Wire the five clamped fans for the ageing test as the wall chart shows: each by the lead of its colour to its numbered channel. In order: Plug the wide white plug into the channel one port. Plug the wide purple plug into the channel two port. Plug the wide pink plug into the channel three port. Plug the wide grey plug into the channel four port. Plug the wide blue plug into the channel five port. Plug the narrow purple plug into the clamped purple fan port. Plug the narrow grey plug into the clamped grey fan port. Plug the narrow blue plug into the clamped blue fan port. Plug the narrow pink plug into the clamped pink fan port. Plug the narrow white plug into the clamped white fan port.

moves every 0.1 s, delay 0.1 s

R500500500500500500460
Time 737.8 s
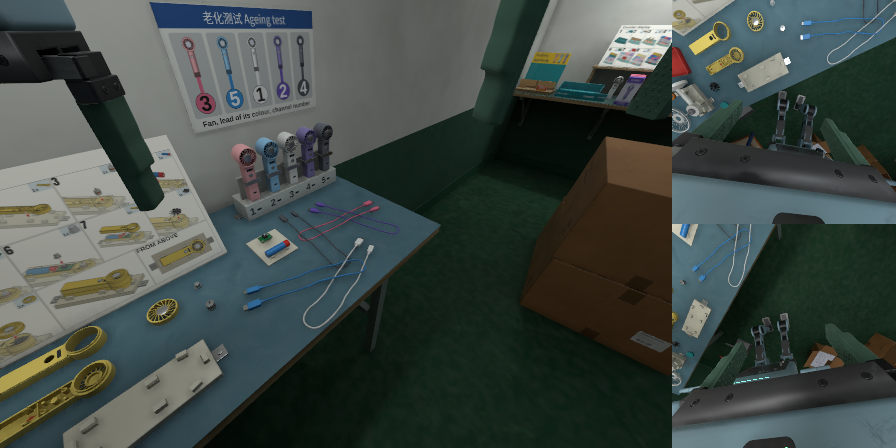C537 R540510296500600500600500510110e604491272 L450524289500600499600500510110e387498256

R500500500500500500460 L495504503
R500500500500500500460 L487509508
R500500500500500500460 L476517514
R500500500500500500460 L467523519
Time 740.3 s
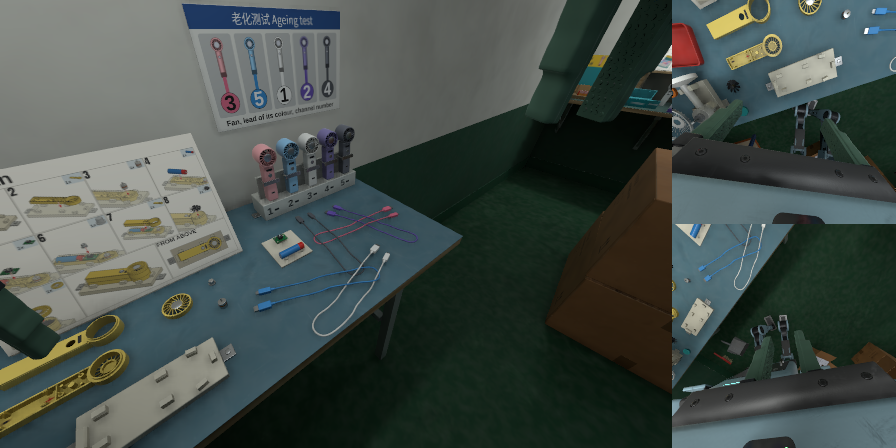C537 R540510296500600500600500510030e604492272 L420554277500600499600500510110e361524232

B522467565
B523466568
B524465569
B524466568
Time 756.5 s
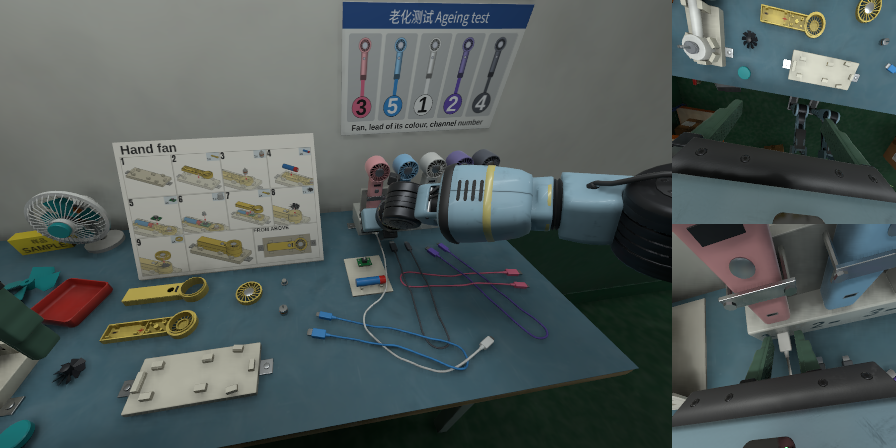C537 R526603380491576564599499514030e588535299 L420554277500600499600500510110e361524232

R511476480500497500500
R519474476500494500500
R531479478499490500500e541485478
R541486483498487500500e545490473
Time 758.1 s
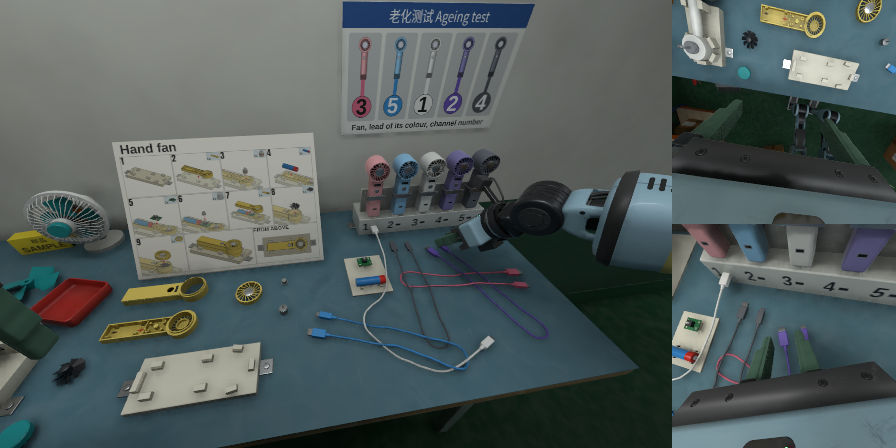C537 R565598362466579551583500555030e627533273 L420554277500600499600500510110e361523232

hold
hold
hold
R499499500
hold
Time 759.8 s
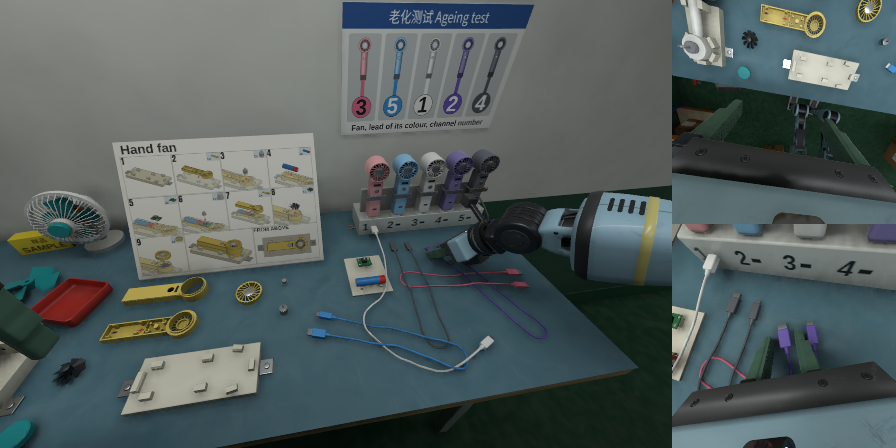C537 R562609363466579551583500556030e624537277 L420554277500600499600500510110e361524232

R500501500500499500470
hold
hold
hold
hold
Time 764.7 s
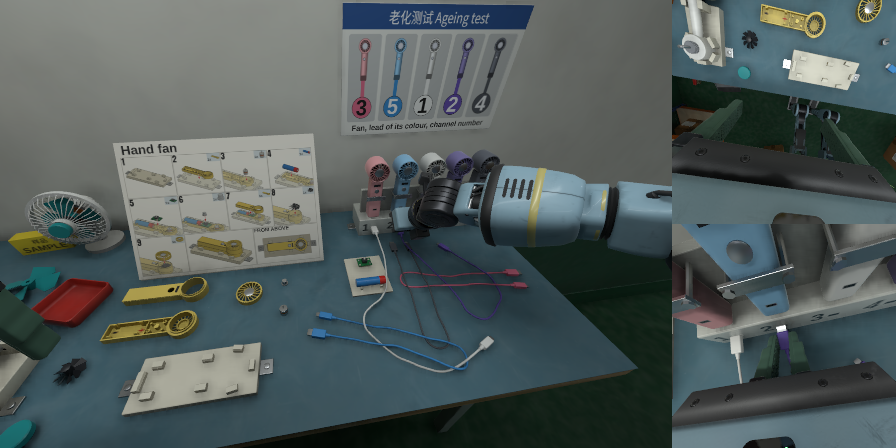C537 R543603380491578561599500515015e601537294 L420554277500600499600500510110e361524232

R500499502501500500500
R499499504
R499499506
R499499508
R499500510
R499500512
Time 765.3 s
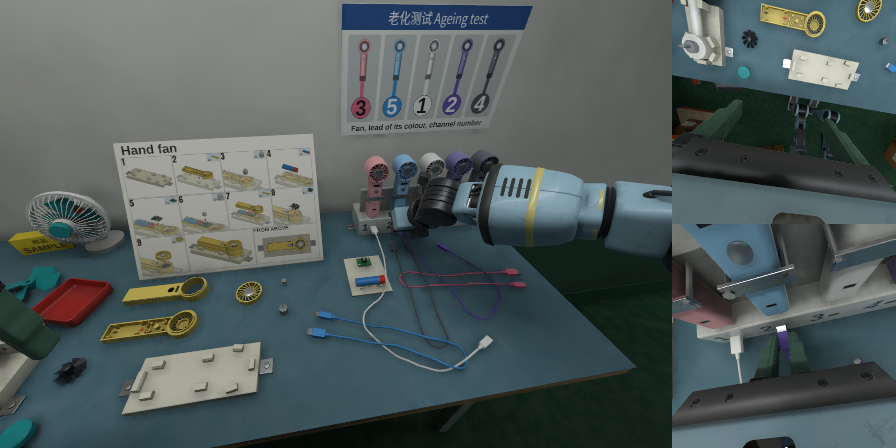C537 R543604380491579561599500515015e600537295 L420554277500600499600500510110e361524233

R499499513
R498499515
R498498516
R498497515
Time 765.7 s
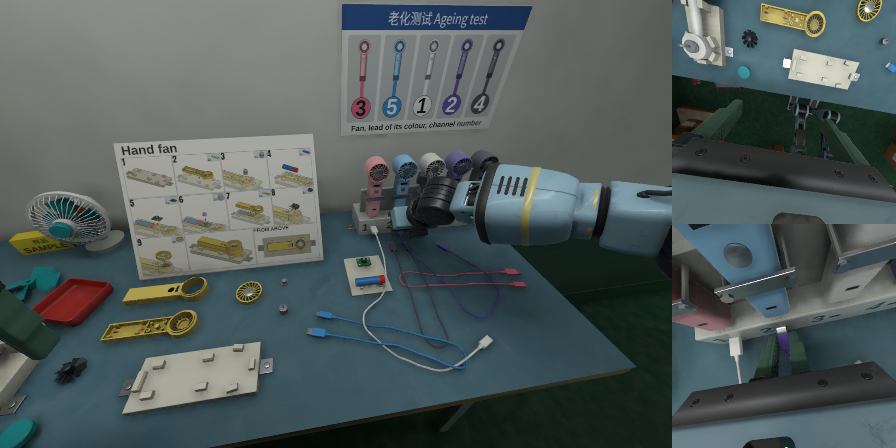C537 R543604382491580560599500515015e599537296 L420554277500600500600500510110e361524233

R500501501500500500500
hold
hold
R500501501
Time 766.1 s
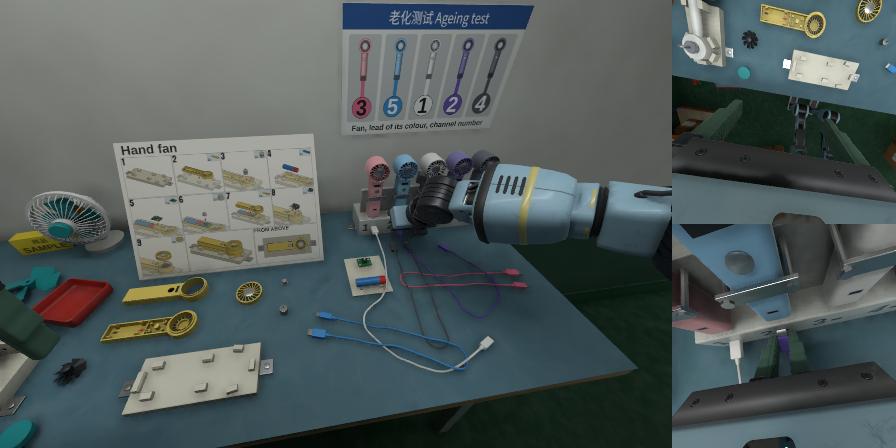C537 R543605382491580560599500515015e599538295 L420554277500600499600500510110e361524232

hold
hold
hold
R500501501
R500501502
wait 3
R500501503
R501501503
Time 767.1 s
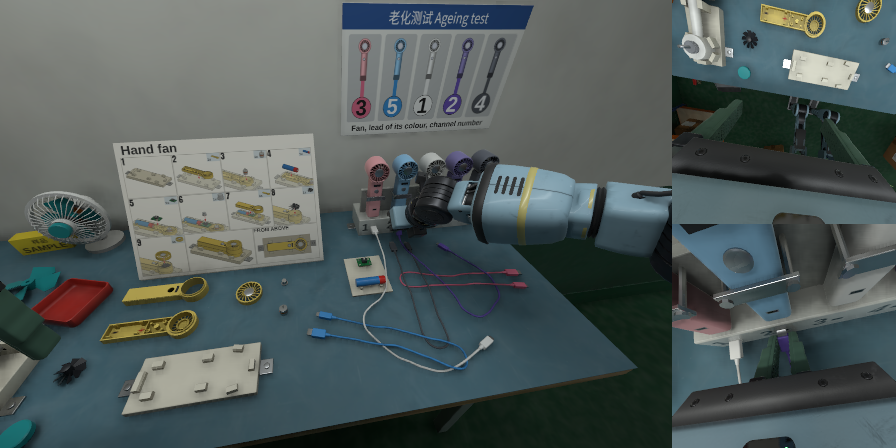C537 R543605382491580560599500515015e599538296 L420554277500600499600500510110e361524232

hold
R500502502
R499502502
R499501503
R500500503
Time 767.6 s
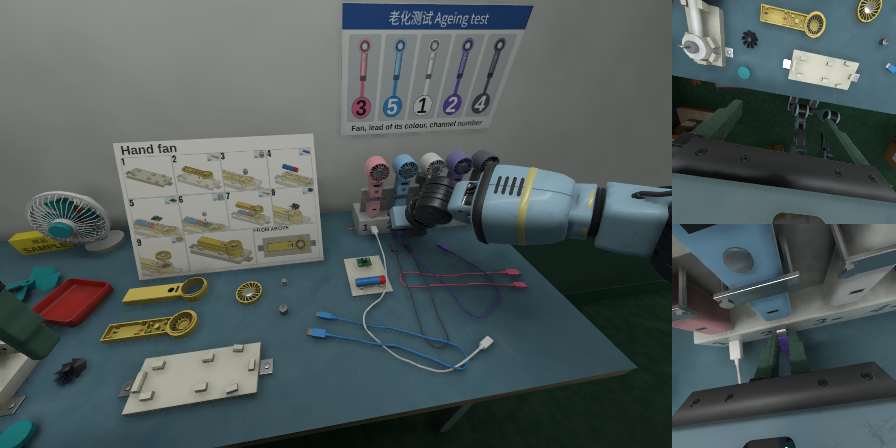C537 R543605382491580560599500515015e599538296 L420554277500600499600500510110e361524232

R500500502
R500499502
R501499503
hold
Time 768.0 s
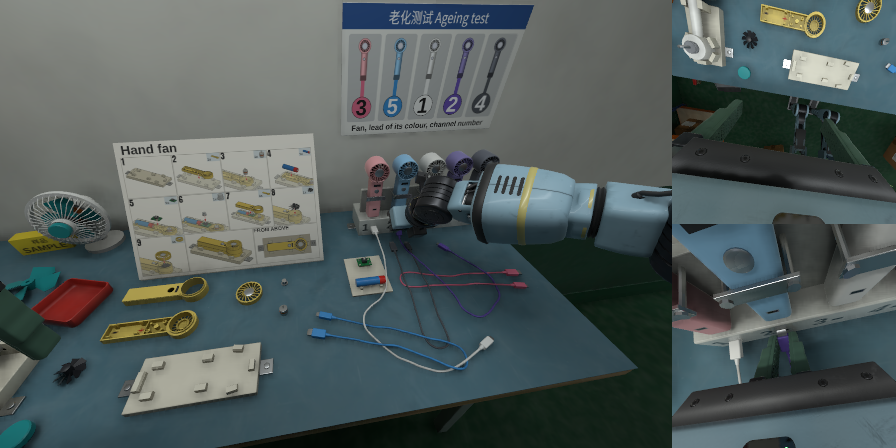C537 R543605382491580559599500515015e599538295 L420554277500600499600500510110e361524232

R502499503
R502500503
R502501503
hold
R502502503
R501503503
hold
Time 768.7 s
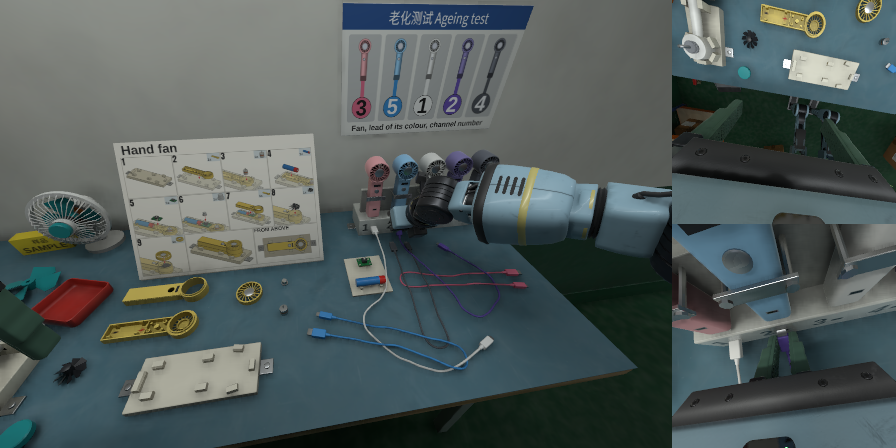C537 R543605382491580560599500515015e599538296 L420554277500600499600500510110e361524232

R500503503
R499503502
R498503502
R498502502
R498500502
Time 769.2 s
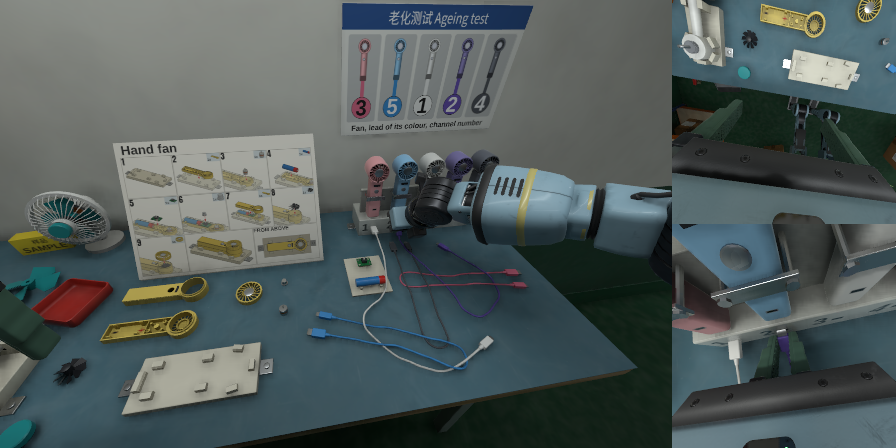C537 R543605382491580560599500515015e599538296 L420554277500600499600500510110e361524232

R497499502
hold
R497498502
R498497503
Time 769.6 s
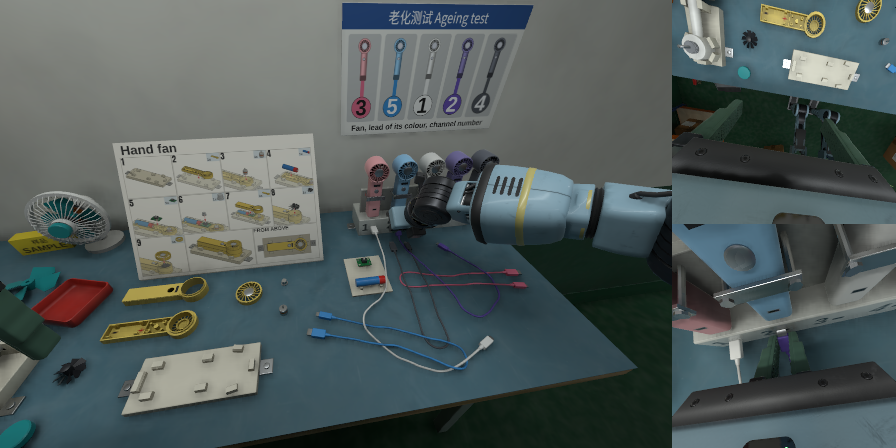C537 R542605382491580559599500515015e598538296 L420554277500600499600500510110e361524232

R499496503
R500496503
R501497503
R502497503
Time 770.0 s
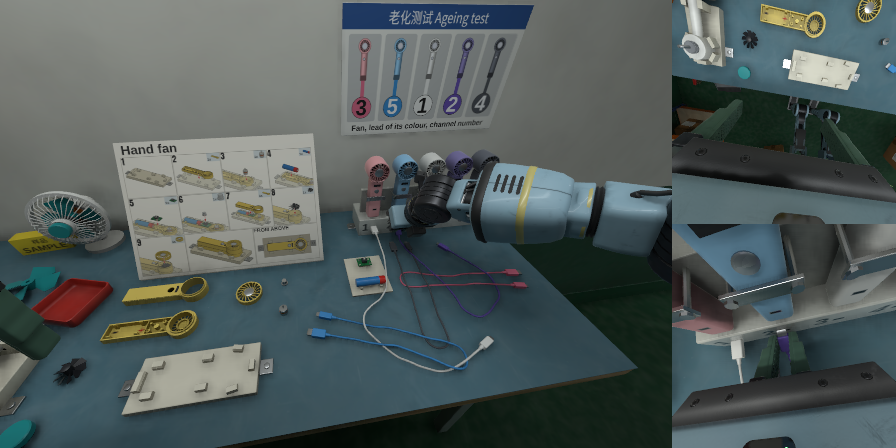C537 R542604382491580559599500515015e598538296 L420554277500600499600500510110e361524232

R503498503
R504499504
R504500504
R505501503
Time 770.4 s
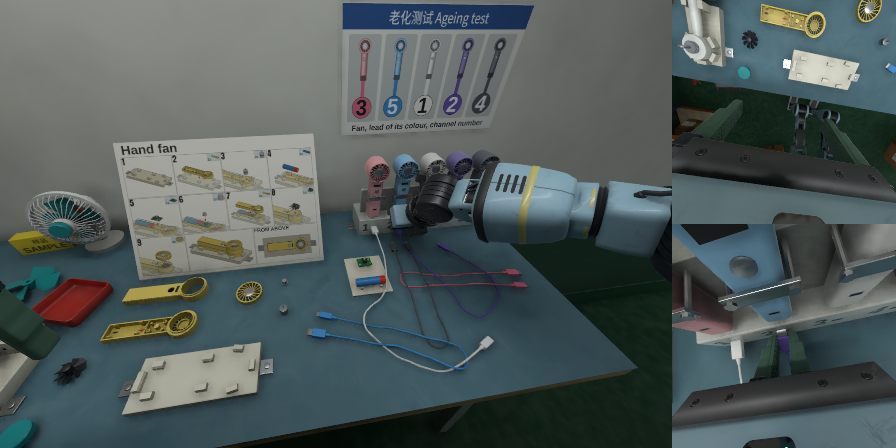C537 R543604382491580559599500516015e599538295 L420554277500600499600500510110e361524232

R504503503
R503503504
R502503503
R501505503
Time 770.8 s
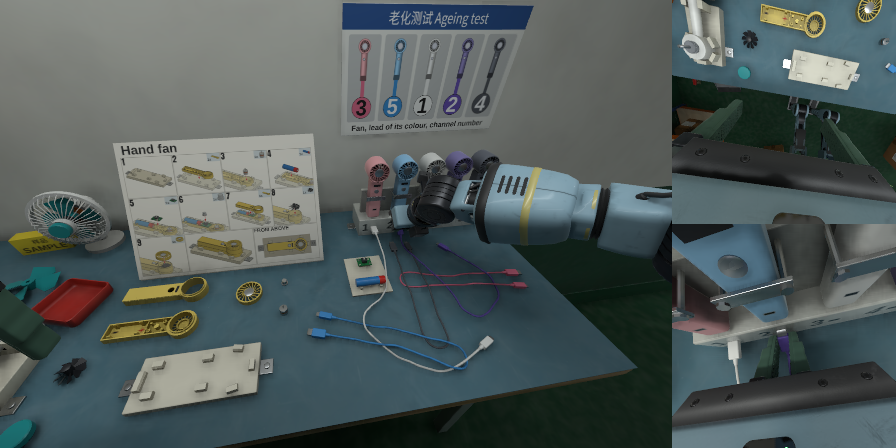C537 R544604382491580560599500515015e599538295 L420554277500600499600500510110e361524232

R500505503
R500506502
R499505502
R498504502
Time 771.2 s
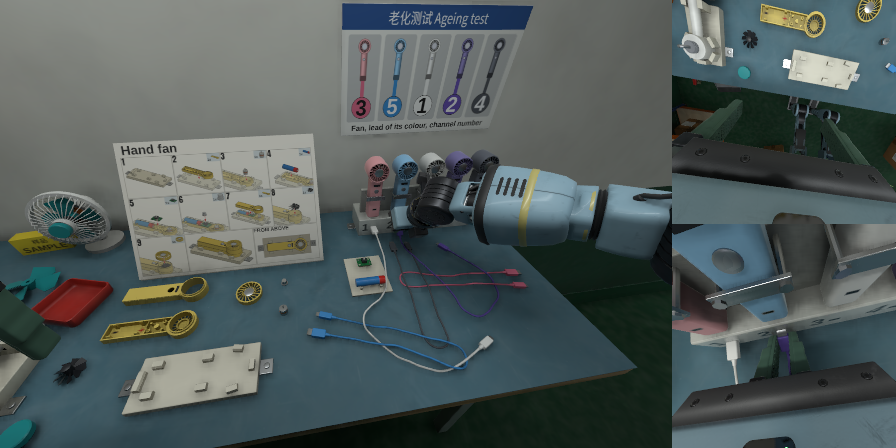C537 R544605382491580560599500515015e599539295 L420554277500600499600500510110e361524232

R497503502
R496504502
R495504502
R494503501
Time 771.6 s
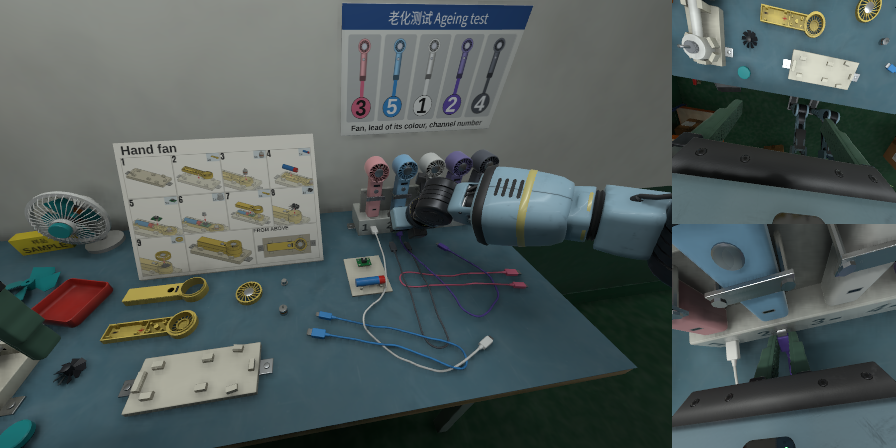C537 R543605382492580560599499515015e599539296 L420554277500600499600500510110e361524232

R494502501
R493502501
R493501501
R493501501
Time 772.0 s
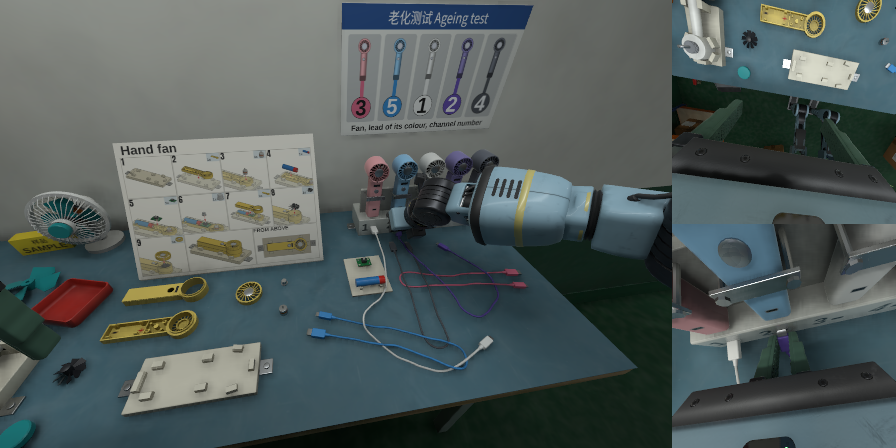C537 R542605382492580560599499514015e598539296 L420554277500600499600500510110e361524232

R493500501
R495499502
R496499502
R497498502
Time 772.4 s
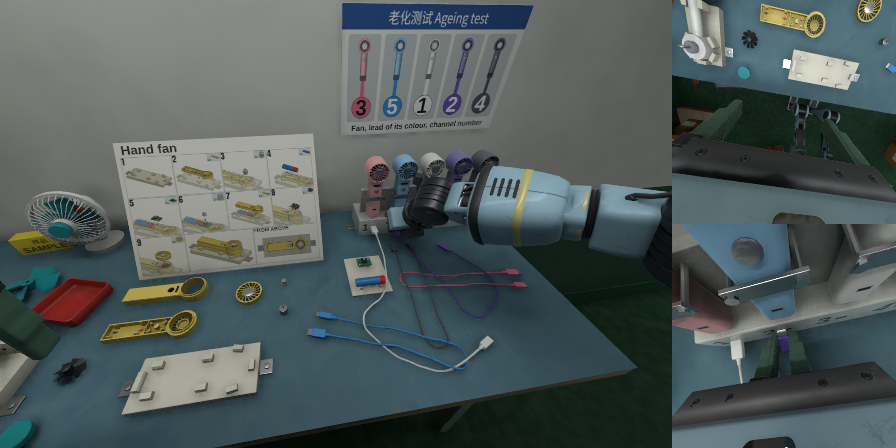C537 R542605382492580560599499515015e598539296 L420554277500600499600500510110e361524232

R498497502
R498496502
R500496502
R501495503
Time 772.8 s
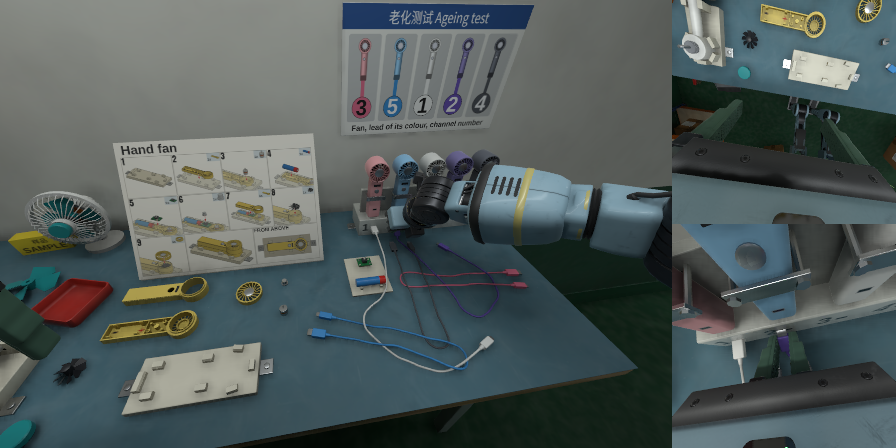C537 R542605382491580559599500515015e598539296 L420554277500600499600500510110e361524232

R502496503
R503496503
R504497504
R505498504
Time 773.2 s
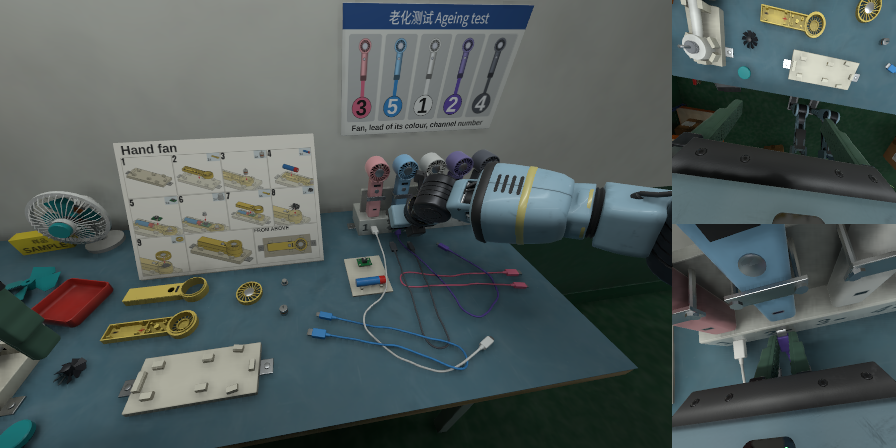C537 R542604382491580559599500515015e599538296 L420554277500600499600500510110e361524232

hold
R504500503
R504500503
R504501503
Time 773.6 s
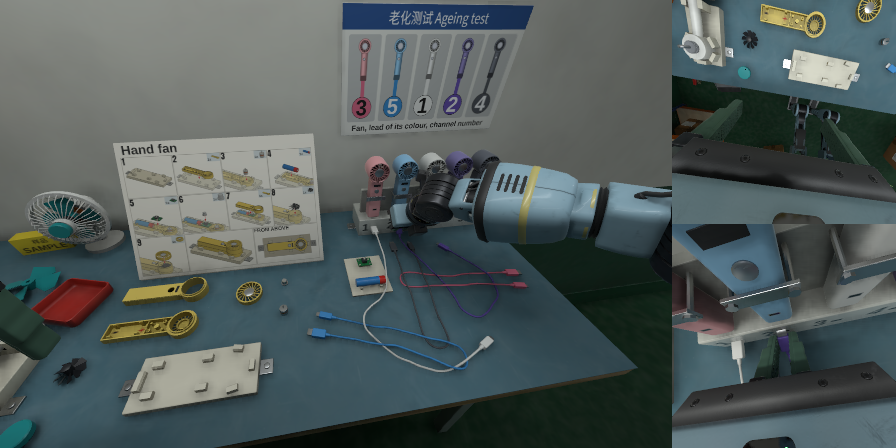C537 R543603382491580559599500515015e599538295 L420554277500600499600500510110e361524232

R503502503
hold
R502502503
R502503503
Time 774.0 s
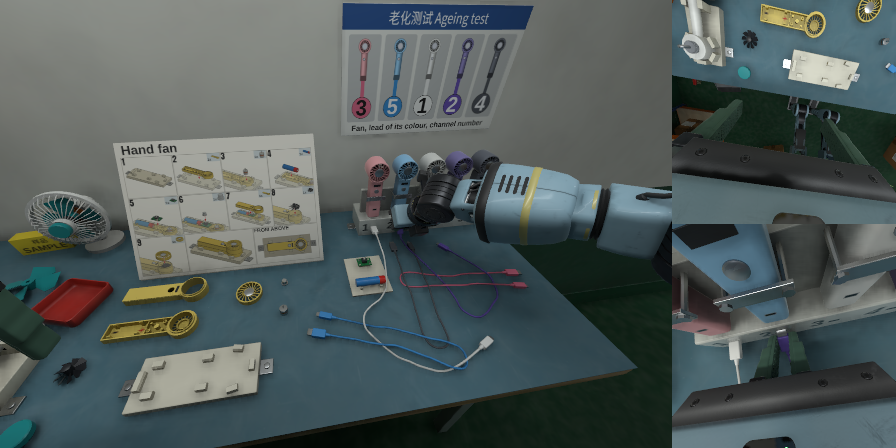C537 R544604382491580560599500515015e600539295 L420554277500600499600500510110e361524232

R501504503
R501503503
R501503503
R501504503
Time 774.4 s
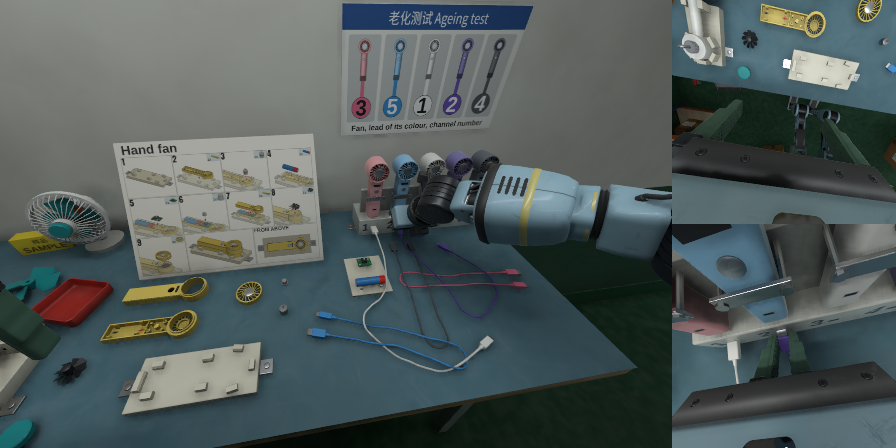C537 R544604382491580560599500515015e600539295 L420554277500600499600500510110e361524232

R500505502
R500505502
R499505502
hold
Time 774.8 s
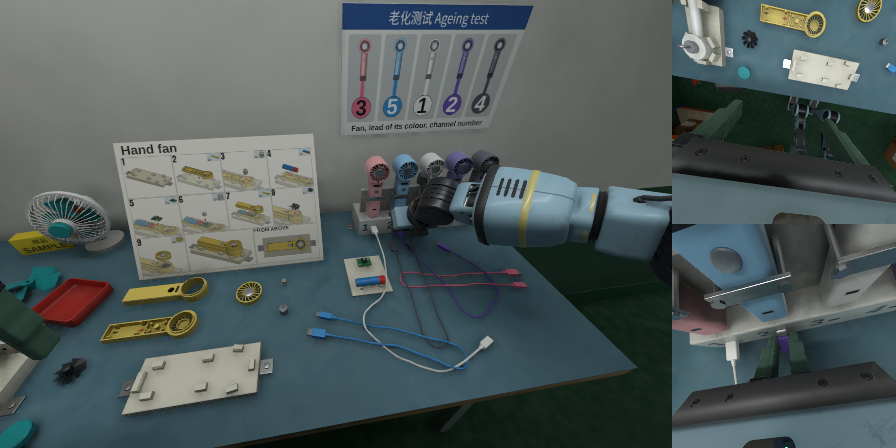C537 R544605382491580560599500515015e600539295 L420554277500600499600500510110e361524232

R498503502
R497503502
R497504502
R496504502
R495503502
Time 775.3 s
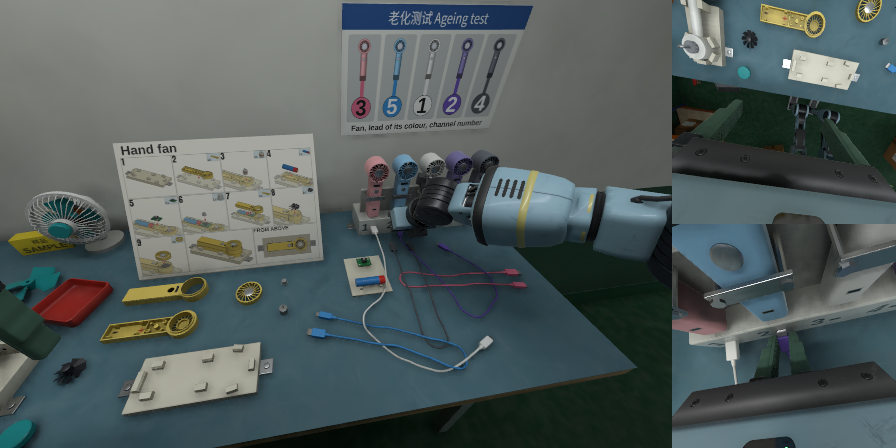C537 R543605382491580560599500515015e599540296 L420554277500600499600500510110e361524232

R495503501
R494503501
R493503501
R492502501
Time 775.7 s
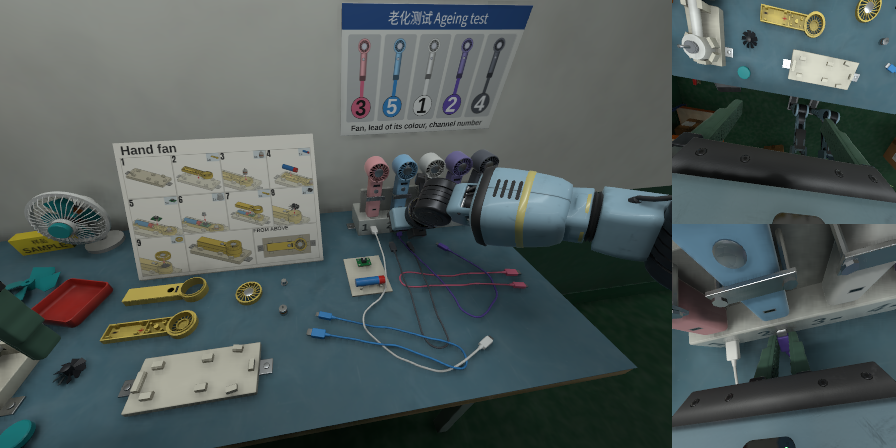C537 R543606382492580560599499514015e599540296 L420554277500600499600500510110e361524232

hold
R495501501500499499500
R498500502501499498500
R499499502501500497500
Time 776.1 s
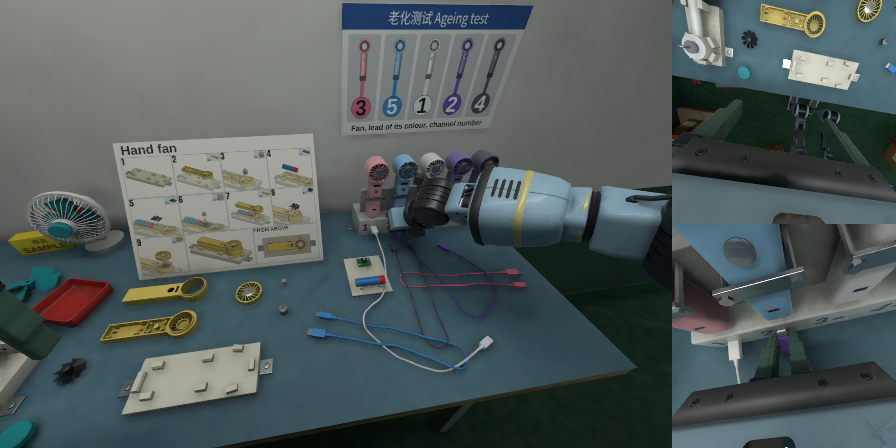C537 R542605382493580560599498515015e598540296 L420554277500600499600500510110e361524232

R500499502501500497500
R500499502500500498500
R501499503500500499500
hold
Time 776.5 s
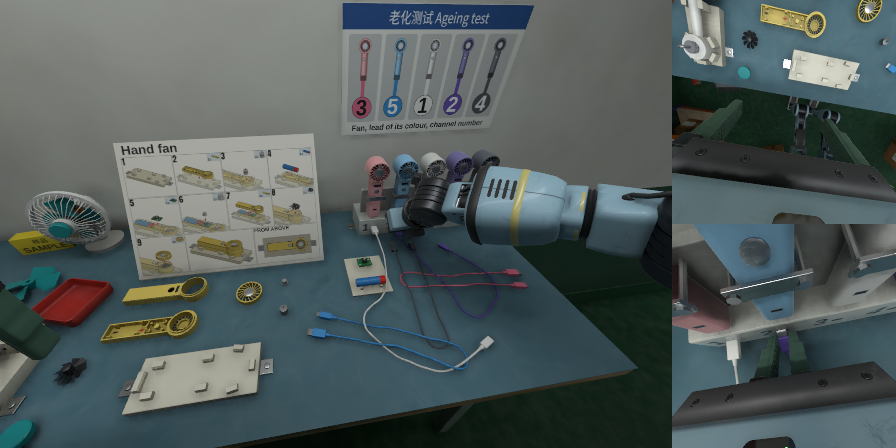C537 R543605382497580560599493515015e597539296 L420554277500600499600500510110e361524232

R499499502501500500500
hold
R498498503
hold
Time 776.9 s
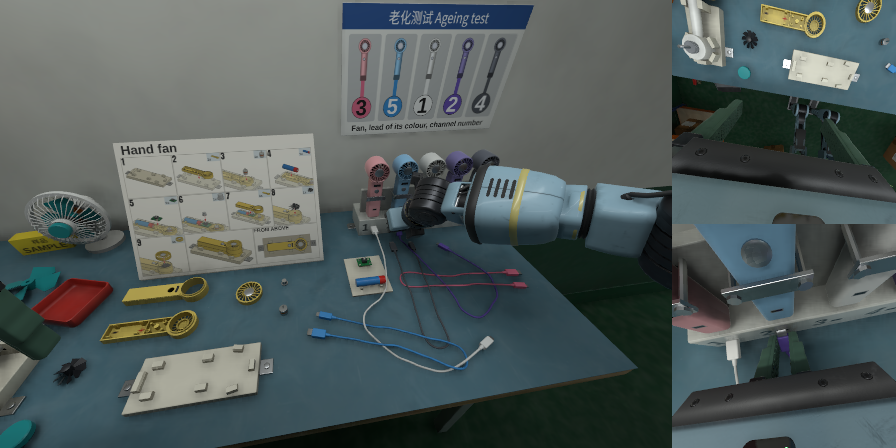C537 R543605382497580560599492515015e597539296 L420554277500600499600500510110e361524232

R497497502
R497496502
R497496502
R497496503
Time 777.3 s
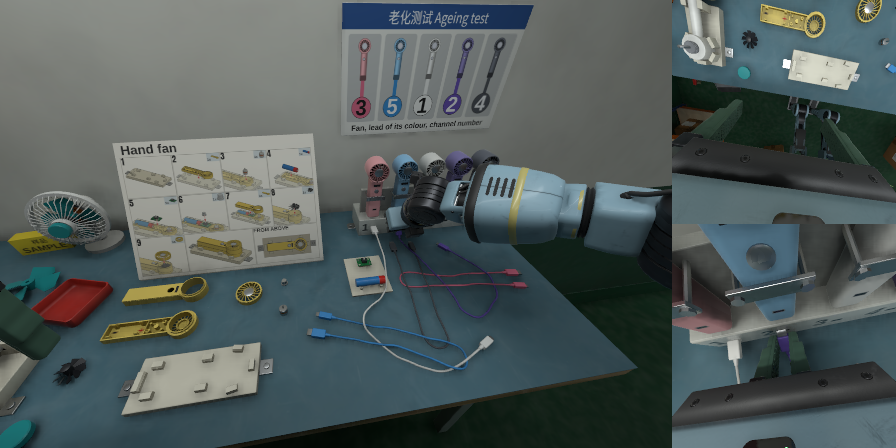C537 R542605382497580560599492515015e596539296 L420554277500600499600500510110e361524232

R498496503
R499496503
R500496503
R501495503
